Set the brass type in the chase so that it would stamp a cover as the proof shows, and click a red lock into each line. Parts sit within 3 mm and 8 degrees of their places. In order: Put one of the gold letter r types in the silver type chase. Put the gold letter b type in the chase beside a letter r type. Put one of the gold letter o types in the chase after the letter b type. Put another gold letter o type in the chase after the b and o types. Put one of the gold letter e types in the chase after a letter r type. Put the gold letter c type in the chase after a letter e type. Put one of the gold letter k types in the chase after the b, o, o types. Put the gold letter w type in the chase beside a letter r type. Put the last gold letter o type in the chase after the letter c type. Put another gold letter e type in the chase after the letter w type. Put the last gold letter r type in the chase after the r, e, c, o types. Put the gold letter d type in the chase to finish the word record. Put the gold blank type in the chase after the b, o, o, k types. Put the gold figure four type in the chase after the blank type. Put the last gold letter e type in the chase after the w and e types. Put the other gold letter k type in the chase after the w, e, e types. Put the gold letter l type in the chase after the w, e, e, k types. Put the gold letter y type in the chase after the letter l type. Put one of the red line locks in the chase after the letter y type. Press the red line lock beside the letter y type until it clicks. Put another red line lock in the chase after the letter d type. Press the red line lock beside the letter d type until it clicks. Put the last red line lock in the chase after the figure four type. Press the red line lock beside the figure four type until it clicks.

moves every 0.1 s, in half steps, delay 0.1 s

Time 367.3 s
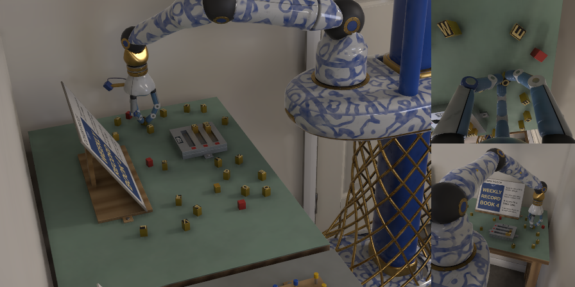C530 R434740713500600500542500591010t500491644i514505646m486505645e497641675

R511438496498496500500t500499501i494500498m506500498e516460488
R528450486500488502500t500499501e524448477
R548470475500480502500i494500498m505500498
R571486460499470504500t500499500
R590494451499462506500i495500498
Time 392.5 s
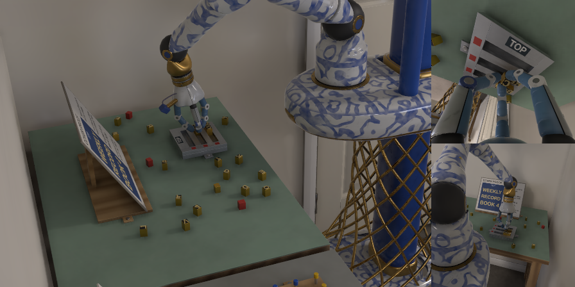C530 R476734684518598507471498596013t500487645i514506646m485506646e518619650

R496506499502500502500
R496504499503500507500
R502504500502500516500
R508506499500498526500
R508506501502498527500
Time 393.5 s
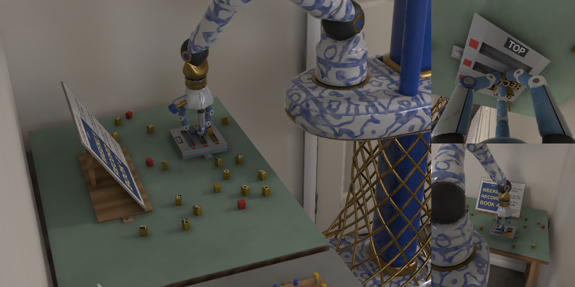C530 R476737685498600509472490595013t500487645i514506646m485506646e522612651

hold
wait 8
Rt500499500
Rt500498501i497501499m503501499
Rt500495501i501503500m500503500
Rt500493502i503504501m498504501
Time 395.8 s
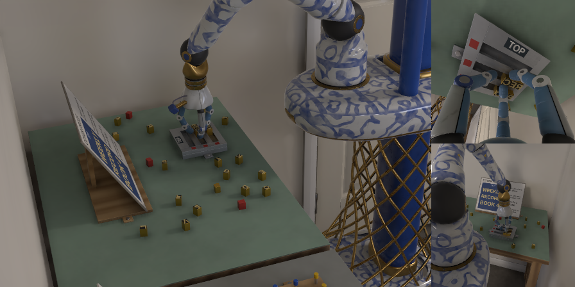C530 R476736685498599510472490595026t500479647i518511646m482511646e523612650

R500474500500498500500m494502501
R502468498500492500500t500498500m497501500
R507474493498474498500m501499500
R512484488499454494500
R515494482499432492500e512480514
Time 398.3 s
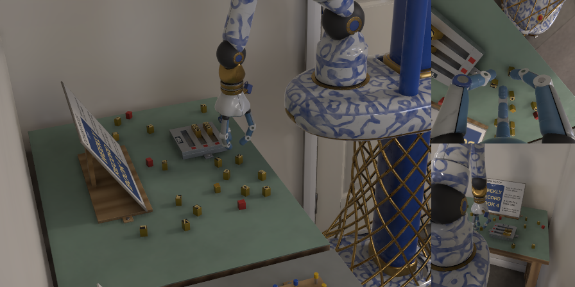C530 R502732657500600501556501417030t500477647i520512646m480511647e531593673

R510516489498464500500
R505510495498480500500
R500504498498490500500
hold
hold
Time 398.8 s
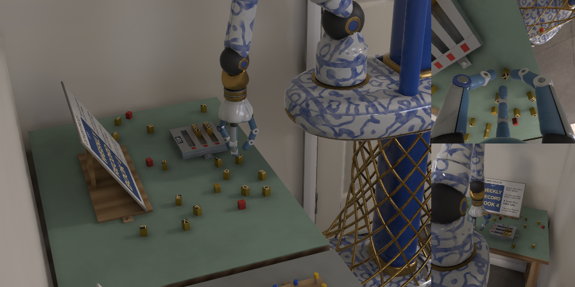C530 R503735655500600499575500434030t500477647i520512646m480511647e528596673

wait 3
R500508500
R498516500502500500500
R496524499
R498526500t500503500i498499500m503498500
R500520502t500508500i493496500m508496500
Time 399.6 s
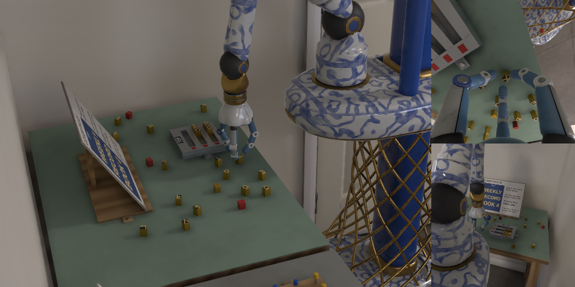C530 R503739655500600500575500434030t500477647i520512646m480511647e524599670

R500510500t500502500i498499500m503499499
R500504500t500505498i493496497m507496497
Rt500504500i497498500m504498500
R500500500i501500500m499501500
Rt500503501
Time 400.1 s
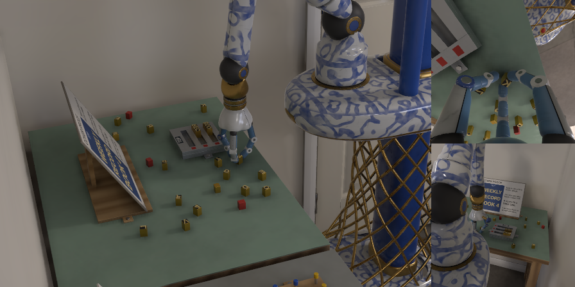C530 R503741655500600500575500434017t500484646i515508646m485508646e523600670

Rt500500499i497499499m504499499
Rt500503498i492496497m509496497
Rt500506496i488494494m513493494
R500498500i489495495m511494494
R500486500t500502499i491497496m509497496
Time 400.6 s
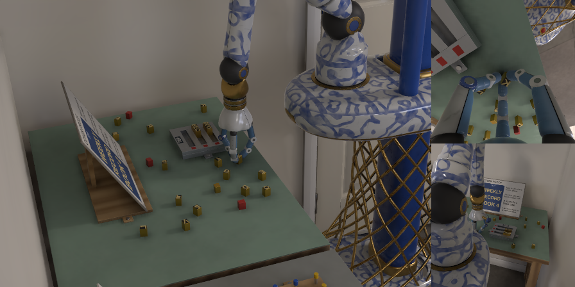C530 R503741655500600500575500434012t500489644i515506646m486506646e524600670

R500470500t500497502i495500499m505500499
R500450502500504500500
R499438504500508500500t500498501
R497448508500524500500
R494468511500542500500
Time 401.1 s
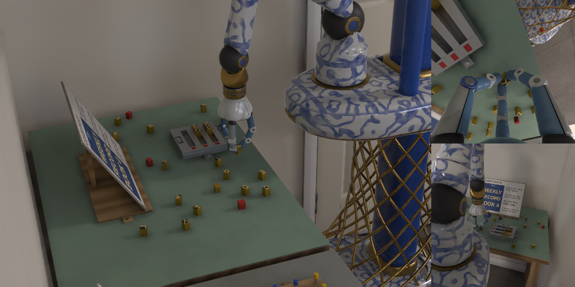C530 R503730656499600500572500431013t500488645i515506646m486506646e532592675

R489486519498566502500e519490495
R489496523498582502500
R486498524498590502500
R486500526497592504500
R486500526497592504500
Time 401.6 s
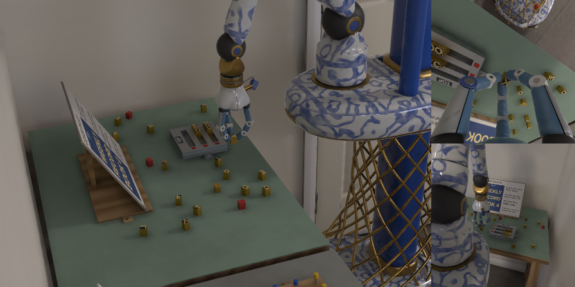C530 R500727661498600499513500401013t500488645i515506646m486506646e535591674

R486498524495592503500
R486498524495594503500
R486500526495594503500
R486500526496592501500
R486500526494592501500
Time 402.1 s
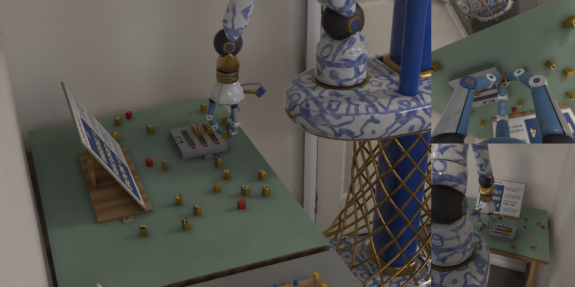C530 R496727668494600499434496425013t500488645i515506646m486506646e535591672

R486500526493592503500
R486500526493592503500
R486500524492592503500
R486500524492592503500
R488498527492592503500e498506486
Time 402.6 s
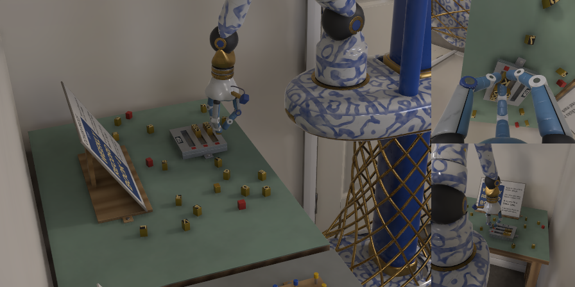C530 R492727673492600499401492492013t500488645i515506646m486506646e534592671

R488498527492592503500
R488502525492592503500
R486504524490590502500
R486508524490584502500
R489512523490576502500
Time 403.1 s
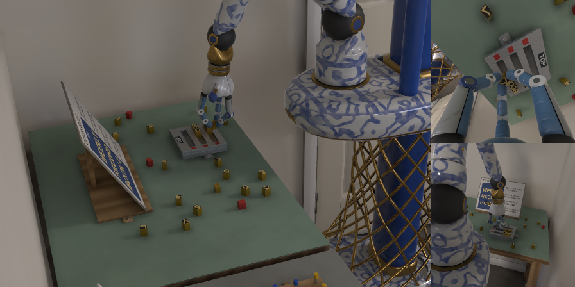C530 R488728681488599498435494575013t500488645i515506646m486506646e532594668

R491512517494558501500
R494510511496540501500
R497506504498522502500
R500502502498510500500
hold
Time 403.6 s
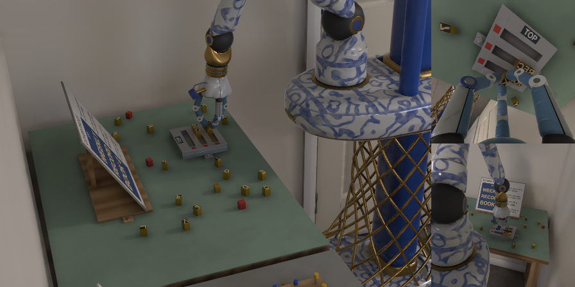C530 R486731684487599498469498595013t500488645i515506646m486506646e529596668

R500500500
hold
hold
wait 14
R498506502500496502500
R497512504500492502500
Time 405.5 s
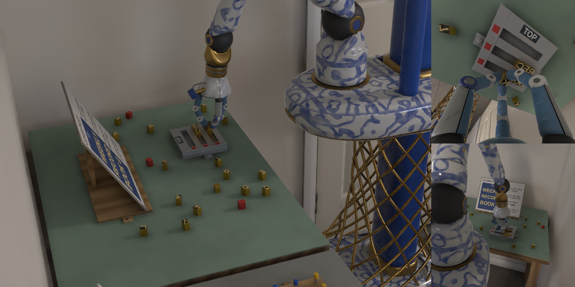C530 R486731684487599498469498595013t500488645i515506646m486506646e528597668

R497516504
R500516502
R502512500
R502508502
R504506503502500498500
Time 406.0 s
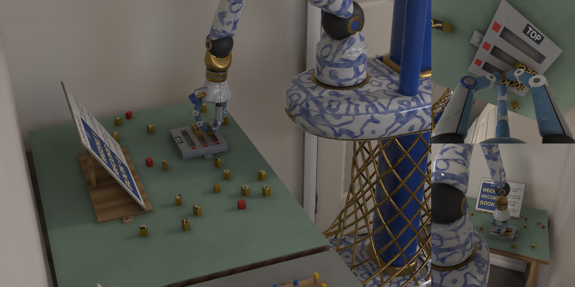C530 R486735685487599498467498594013t500488645i515506646m486506646e525598671

R504504501505500497500
R498504498509500491500
R494506497514500486500
R494506497514502486500
R496502497514502490500
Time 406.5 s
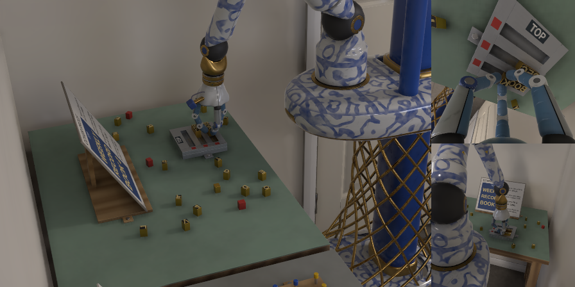C530 R486736685494600505466493594013t500488645i515506646m486506646e525603661

R498500500
R498500500504500499500
hold
hold
hold
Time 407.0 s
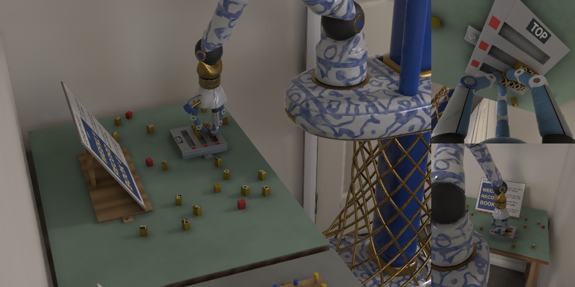C530 R485736685497599510467490594013t500488645i515506646m486506646e526607653

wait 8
Rt500499500i495500498m505500498
Rt500496501i498502499m501502499
R500498500t500493501i501503500m498504500
Rt500493501i503504500m497504500
Rm497504501
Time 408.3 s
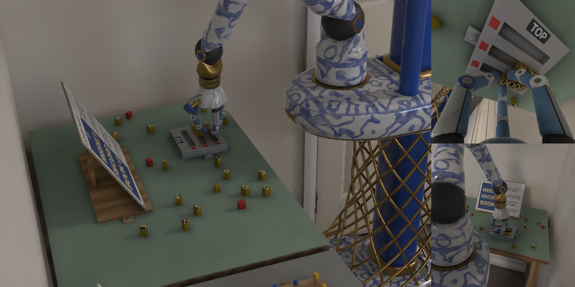C530 R485736685497599510467489594019t500483646i516508646m484508646e526607653

Rm498503500
Rm499501500
Ri501501501
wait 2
R500494500
R500486500t500497500i503502501m498501500
R496476501
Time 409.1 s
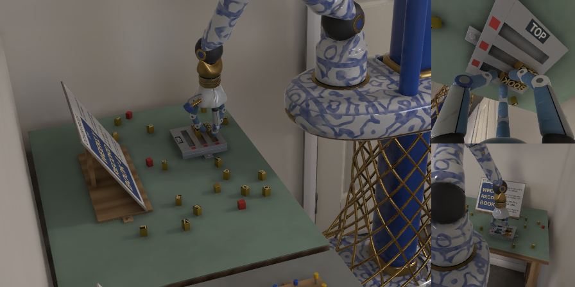C530 R485735685497599510467489594025t500480646i518510647m482511647e527606653

R488472502498500500500i502501500
R463476507494500499500
R434484510490498501500
R401494516484498500500
R378498518480498501500e431546542
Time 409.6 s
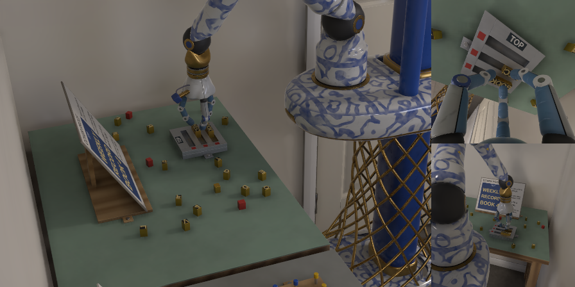C530 R472730686497600503466496594030t500477646i520512647m480512647e522607658

R366500521479498503500
R364500520479498503500
R361502522477498503500
R363506522477500505500
R372514519479500505500
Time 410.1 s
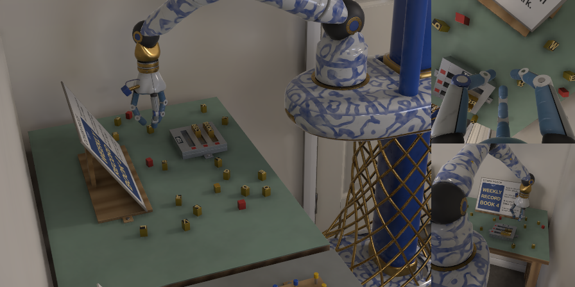C530 R440730689498599486465512593030t500477646i520512647m480512647e506622669

R384520517481498505500
R413520513483498506500
R444516508489500504500
R469510504493502503500
R486506500
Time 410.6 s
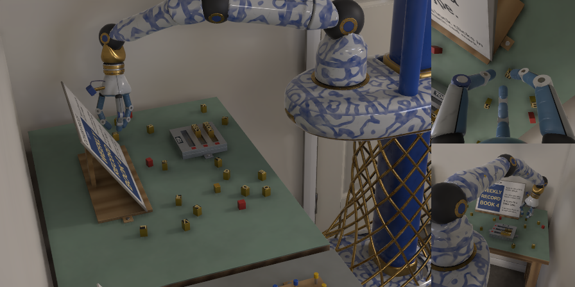C530 R418734692497596474464523590030t500477646i520512647m480512647e494646688

hold
R498500500
hold
hold
hold
R500506498500498502500
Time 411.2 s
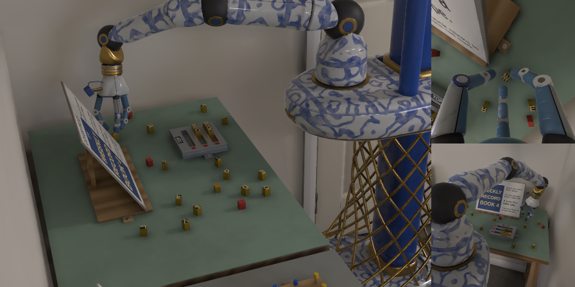C530 R416735692496596473464524590030t500477646i520512647m480512647e493648690

R501514496
R503522496
R503526496t500502500i497498500m502498500
R500520498t500508500i492495500m507496500
R500510500t500505500i497498499m503498499
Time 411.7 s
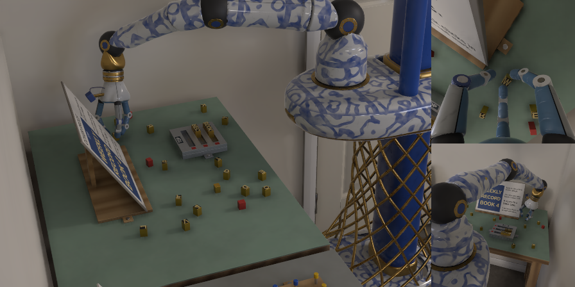C530 R417740691496596473463524590028t500478646i519511647m481511647e493650689

Rt500504498i494497497m506497497
R500500500t500506497i490495495m510495495
Rt500507497i489494495m511494495
hold
hold
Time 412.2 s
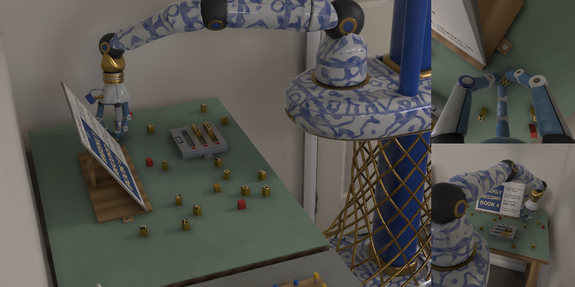C530 R417741691496596473463524590012t500488644i514505645m486506645e493651689

hold
R502484500t500499500m509498496
R502468500i493500497m507499497
R504448499t500498501i494500498m506500498
R512440500500500498500t500498501i495501498
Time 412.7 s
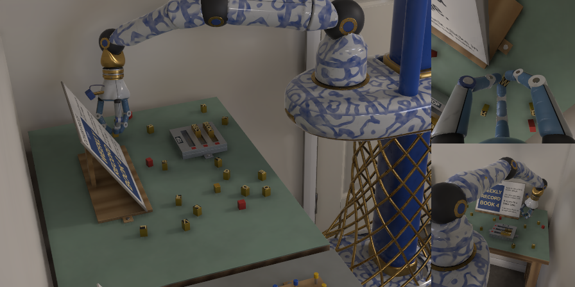C530 R417735691496596472463524590012t500488643i514504645m485505645e494646689

R535450499501500496500t500498502i495501499m505501499e514444472
R561470497503502492500t500498501e520436459
R588486493506504487500i495501499
R610494492507504483500t500499500i496500498
R621500492507504483500i496500498m504500498
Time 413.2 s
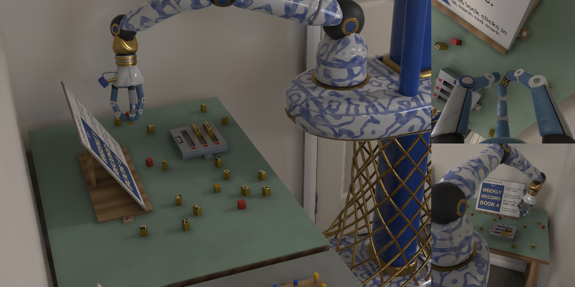C530 R435727690502597476467524591015t500485645i515506646m485506646e500628679

R623504492507504481500
R614508493507502481500
R602512493507502483500i496500499e527470466
R576514493506502487500
R549510495
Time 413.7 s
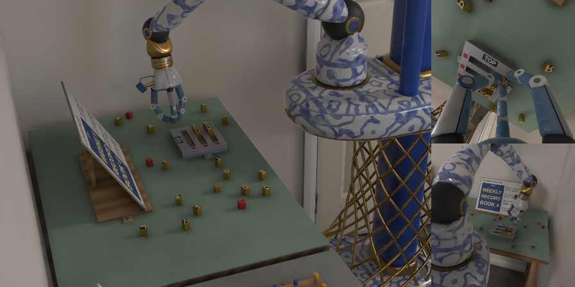C530 R461729689513597480472522593016t500485645i515506646m485507646e508618672

R527506498503500494500t500499500
R512502500501500496500m504499499
R504502501
hold
hold
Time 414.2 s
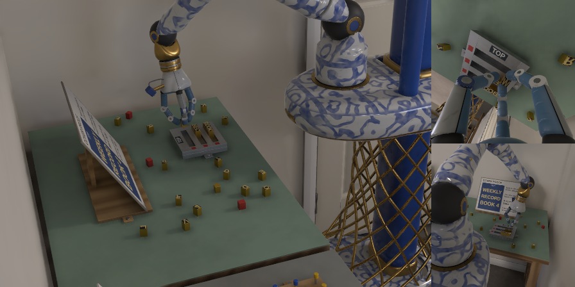C530 R466730689516597482474522594016t500484645i515507646m485507646e509616669

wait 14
R500500500
R500508498500498500500
R501516496500496500500
R498518498
R498516502
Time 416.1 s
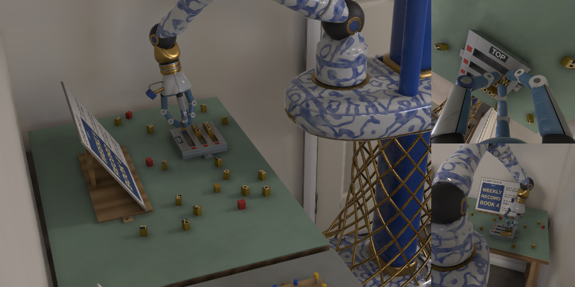C530 R466733689516597482472522593016t500484645i515507646m485507646e509617669

R498512502
R498508500502500500500
R496506497502500502500
R496504497501500506500
R502504500502500516500
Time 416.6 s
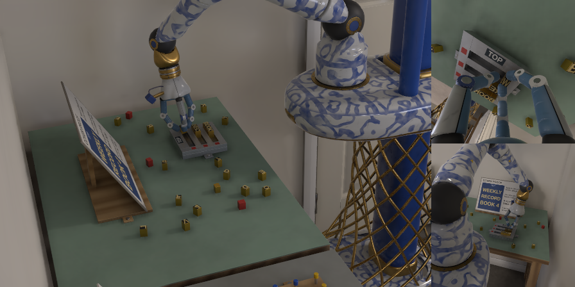C530 R465735689515597483472521594016t500484645i515507646m485507646e508619669

R508502501502498527500
R508502501502498527500
R508502501503498521500
R504500501502500510500
R502500500501500504500
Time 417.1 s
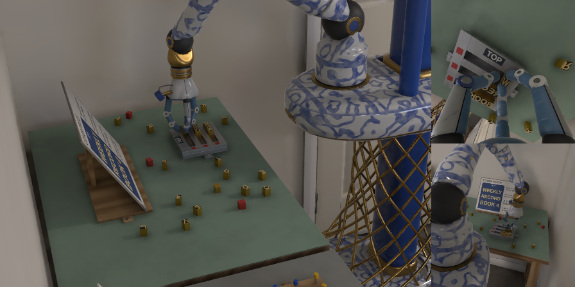C530 R466736689497599485467514594016t500484645i515506646m486506645e512612671

hold
hold
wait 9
Rt500499501i497500499m502501500
Rt500497501i500502500m499503500
Rt500496502i502503501m497504501
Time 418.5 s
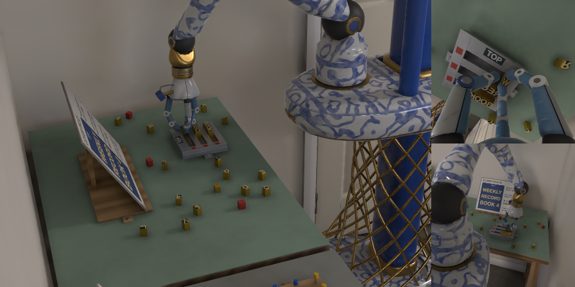C530 R466736689496599485467513594016t500484645i515507646m486506646e513611671

Rt500496501i502504500m496504501
Rm495504502
Rt500499500i501502500m495504502
Ri500501500m494504502
Rm494505502
Ri500499500m493505502
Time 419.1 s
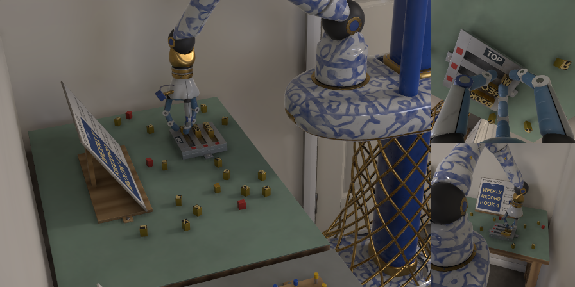C530 R466736689496599485467513594023t500479647i518511647m485508645e513611671

Ri500499500
Rm492505503
hold
Rm492504503
Rm491504503
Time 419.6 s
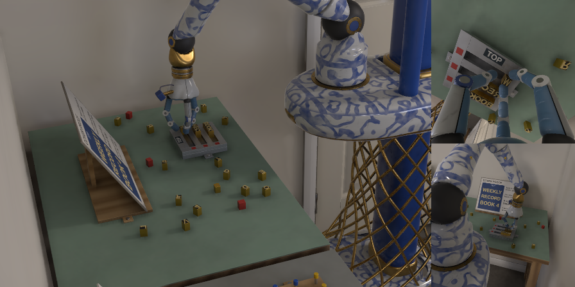C530 R466736689496599485467513594024t500479647i518510647m484510646e513611671

hold
Rm491504503
Rm490504503
hold
Rm490504504
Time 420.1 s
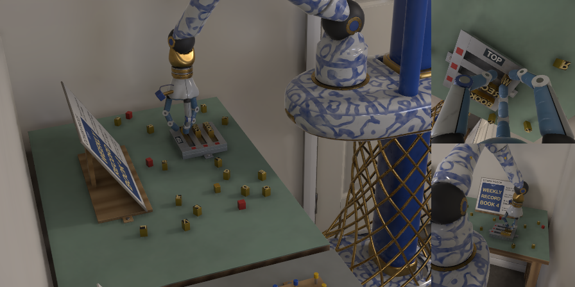C530 R466736689496599485467513594024t500479647i518510647m484510646e513611671

R504496501m490504504
R504490501t500498500i501501500m488505503
R504480499i502501500m487505503
R503470494500498500500t500498500m488504502
R504462476502488500500i501501500
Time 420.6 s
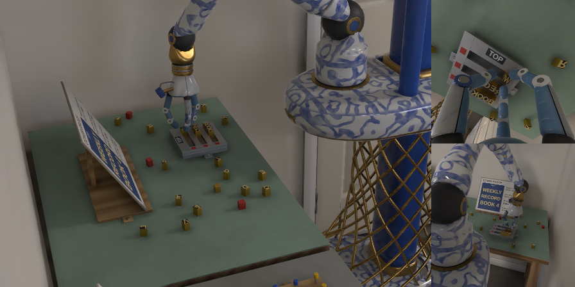C530 R466733689496599485467513594032t500478647i519511647m476514649e514610671

R505456452504478503500m503498498
R507452424506468503500m508497498e549470455
R510448404508460503500m509496498e556472448
R510448390508454503500e560474448
R511450386508454503500
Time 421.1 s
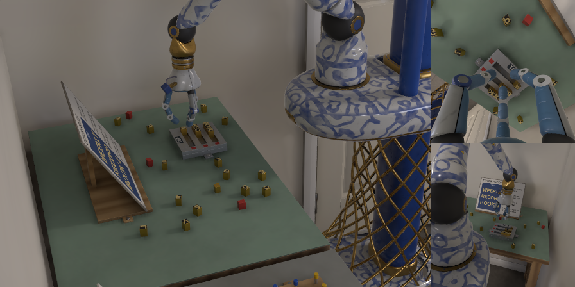C530 R469721671497599489443508582031t500477647i520511647m478512647e525602662

R511454382508454503500
R511458382506454501500
R512462380506452501500
R512468378506452501500
R512474376506454501500
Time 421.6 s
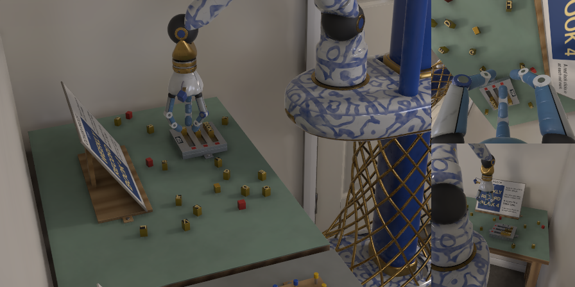C530 R473708637498600495412501547030t500477647i520511647m480511647e540599650

R510478378506454499500
R509484384506456499500e511528455
R510490394504460499500e508530457
R508494416502470500500e503526468
R506498444502480500500
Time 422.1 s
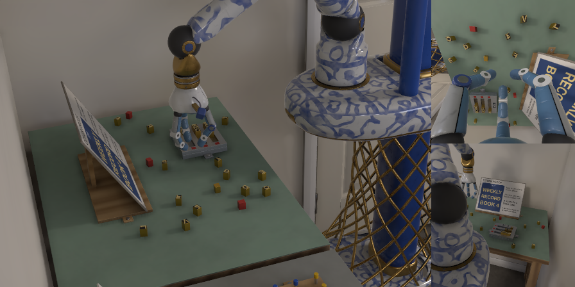C530 R476705610500600499401500514030t500477647i520511647m480511647e543604641

R502498472500488500500
R502500486
R501500496
hold
hold
R512506504500506500500
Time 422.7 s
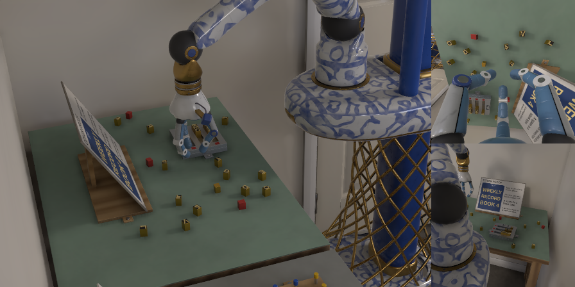C530 R477705605500600500400500507030t500477647i520511647m480511647e543607638

R526514504500516500500
R551528508500530500500
R571540511500544500500
R589550513500554500500
R595554514500558500500
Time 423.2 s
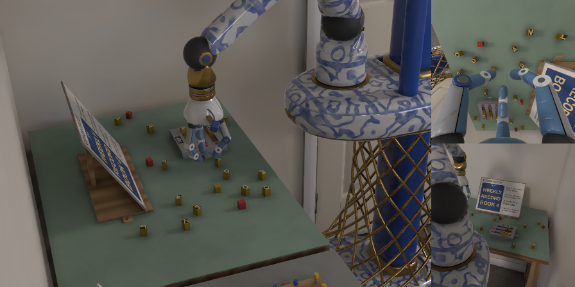C530 R486710606500600500404500527030t500477647i520511647m480511647e549605637

R597558514500558500500
R597560514500558500500
R591564513500554500500
R581566512500548498500e536516475
R561554509500536498500
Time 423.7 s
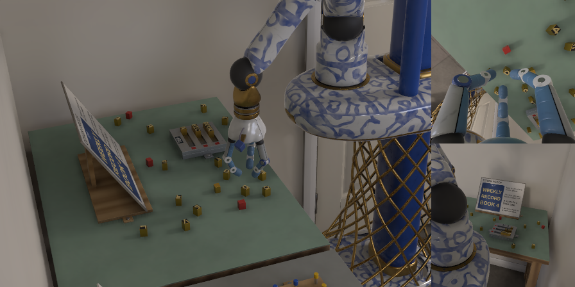C530 R511726610499600500430499572030t500477647i520511647m480511647e562603634

R540538506500524500500
R520520503498514500500
R510510501
hold
hold
